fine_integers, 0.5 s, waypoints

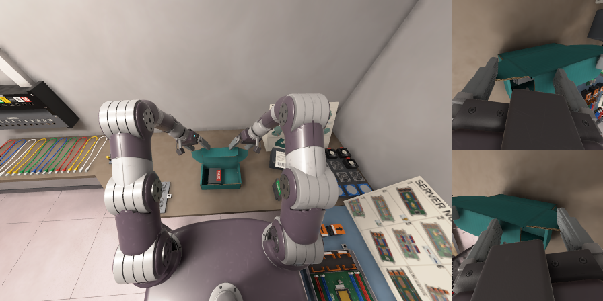R 508 -118 1040, 14 46 -88, 20 -88 -43, 91. L 519 86 1039, 9 -47 -88, -29 -85 43, 90. Base. Head -5 52. Camera 18 -6 1650, 61 -5 -79, -9 -100 0
50763,-11774,103967,-26591,-2199,-2535,9076,51889,8573,103942,26331,-3691,2149,9050,0,0,0,-858,9067

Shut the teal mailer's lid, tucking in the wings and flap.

49526,-11556,103360,-26932,1607,-1704,7943,50518,8538,103281,26954,167,1324,7948,9,-5,0,-852,9065
